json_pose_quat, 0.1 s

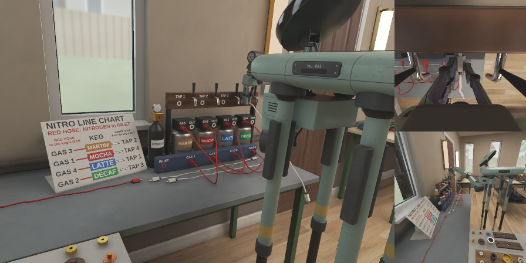R 757 -301 1081, 14 0 -99, 0 -100 0, 19. Base. Camera -389 707 1271, 83 -49 -25, -50 -87 5
{"arm": {"position": [0.757, -0.301, 1.081], "rotation": [0.001, -0.998, 0.000, -0.069], "gripper": 0.019}, "base": [0.000, 0.000, 0.000]}

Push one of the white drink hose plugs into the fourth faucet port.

{"arm": {"position": [0.760, -0.301, 1.081], "rotation": [0.001, -0.998, 0.000, -0.070], "gripper": 0.000}}
